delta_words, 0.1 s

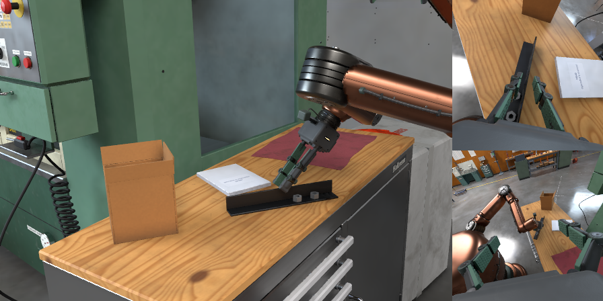R 466 45 1442, -63 47 -63, -72 -3 70, 138. L 130 481 1224, -62 76 -19, -29 0 96, 29. Camera 539, -1 30 95, 100 4 0

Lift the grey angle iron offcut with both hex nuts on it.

R right 0 L left 5 down 15 near 2 tipaway 0 close 5
